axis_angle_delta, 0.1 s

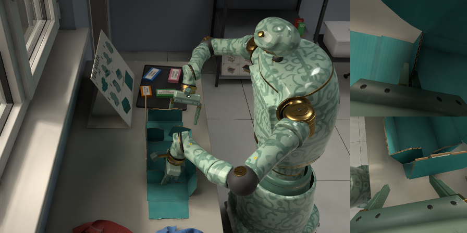R 462 -113 781, 21 48 -85, 98 -6 21, 104. L 568 193 737, 29 -3 -96, -6 -100 1, 3. Base. Camera 688 1274 1941, -11 -77 -63, -99 11 4

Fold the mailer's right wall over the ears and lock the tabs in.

right position: -0.3 2.0 0.6; rotation: -0.10 -0.99 0.00 8.1
left position: 0.0 0.1 -1.4; rotation: 0.50 0.86 0.13 0.6; gripper: 0.5
base: 0.0 0.0 0.0
